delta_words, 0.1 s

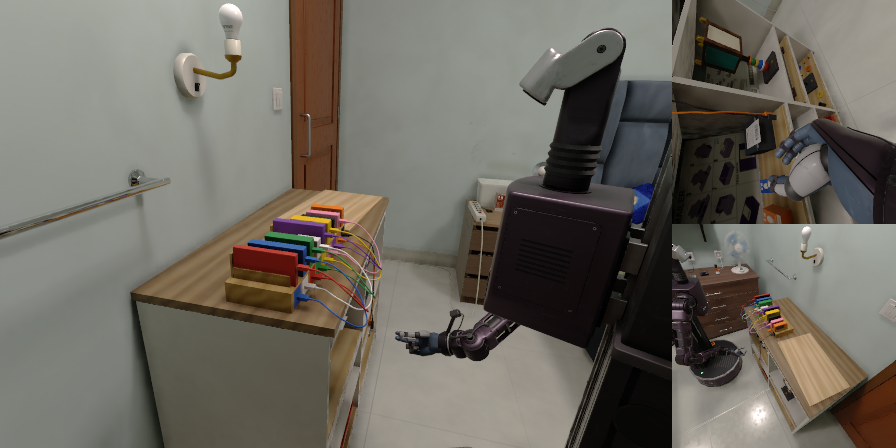R 204 647 844, -99 -8 8, 0 70 71, 22, tips 13 22 104, 20 57 105, 5 57 105, -8 34 55, -18 33 50. Base. Camera 1214, 1 34 94, 100 -3 0

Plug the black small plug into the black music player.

R left 5 down 22 away 10 tipaway 18 cw 4 tipright 6t500500500i500500499r500500500l500500500 B500500500
